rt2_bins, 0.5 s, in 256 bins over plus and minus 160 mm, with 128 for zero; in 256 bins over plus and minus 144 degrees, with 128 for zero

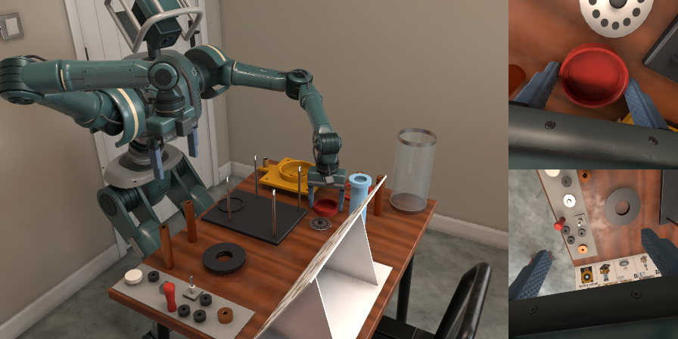R 365 -321 332, 0 0 -100, 0 100 0, 110. L 542 127 20, 0 0 -100, -97 -26 0, 79. Base. Camera 1029 -1023 818, -48 74 -47, 85 53 -4

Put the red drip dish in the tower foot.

0 128 128 128 128 128 128 0 128 128 144 128 128 128 107 128 128 128
